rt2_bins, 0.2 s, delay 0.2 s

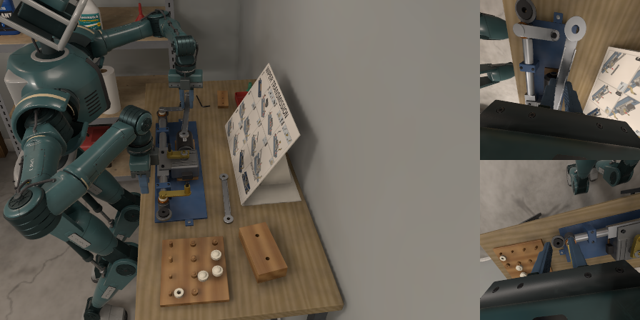R 281 -320 153, 0 0 -100, 0 100 0, 32. L 409 64 155, 0 -5 -100, 100 -9 0, 17. Base. Camera 395 -1144 928, 13 75 -65, 99 -14 4

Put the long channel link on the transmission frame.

0 128 128 128 128 128 128 181 123 127 119 127 128 126 254 128 128 128
